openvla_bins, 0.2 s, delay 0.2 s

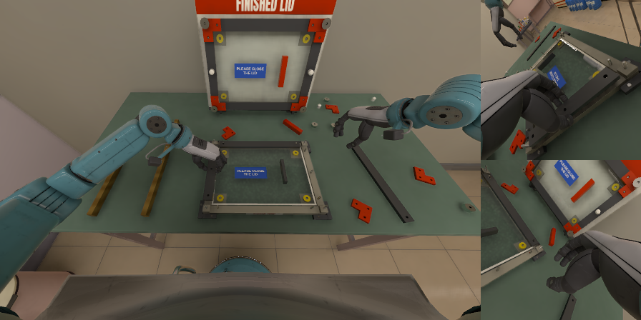R 319 -65 488, 0 57 82, -31 -78 54, 34, tips 15 22 125, 24 71 125, 6 71 125. L -98 27 537, 1 56 83, -100 1 0, 25, tips 14 -28 124, 24 -68 125, 6 -68 125. Base. Head 0 55. Camera 501, 0 -57 -82

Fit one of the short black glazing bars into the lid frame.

128 128 128 128 128 128 90 128 128 128 128 128 128 128 128 128 128 130 131 128 128 128 29 128 128 128 128 128 128 128 128 128 128 128 128 128 128
